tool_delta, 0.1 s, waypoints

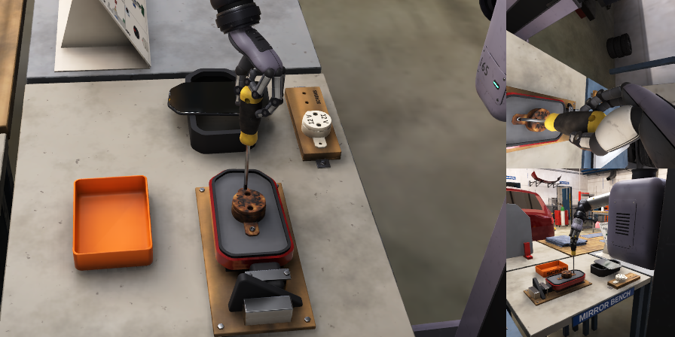R 41 738 967, -20 95 -26, 83 2 -56, 26, tips 12 18 104, 20 56 105, 4 57 105, -8 36 46. Base. Camera 969, 4 67 74, 100 -6 0

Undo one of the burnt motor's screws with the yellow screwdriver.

R501500503475499429486t503528491i498488496m500489496r500500500 B500500500
